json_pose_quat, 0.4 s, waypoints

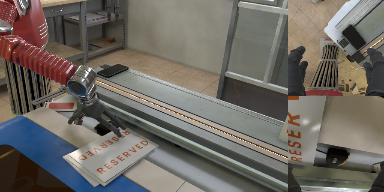R 382 -665 907, 16 30 -94, -88 48 0, 126, tips 18 -101 127, 18 101 130, -18 101 130, -18 -101 130. L 462 -92 1185, 0 0 -100, 0 -100 0, 126, tips 18 74 147, 18 -74 147, -18 -74 147, -18 74 147. Camera 405 -1597 1529, 14 87 -47, 99 -13 4
{"right": {"position": [0.382, -0.665, 0.907], "rotation": [0.149, -0.502, 0.847, 0.090], "gripper": 0.126, "thumb": [0.018, -0.101, 0.127], "index": [0.018, 0.101, 0.130], "middle": [-0.018, 0.101, 0.130], "ring": [-0.018, -0.101, 0.130]}, "left": {"position": [0.462, -0.092, 1.185], "rotation": [0.000, -1.000, 0.000, 0.001], "gripper": 0.126, "thumb": [0.018, 0.074, 0.147], "index": [0.018, -0.074, 0.147], "middle": [-0.018, -0.074, 0.147], "ring": [-0.018, 0.074, 0.147]}}

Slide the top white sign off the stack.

{"right": {"position": [0.407, -0.707, 0.915], "rotation": [0.177, -0.290, 0.939, 0.049], "index": [0.018, 0.102, 0.128], "middle": [-0.018, 0.102, 0.128], "ring": [-0.018, -0.102, 0.128]}, "left": {"rotation": [0.000, -1.000, 0.000, 0.000]}}
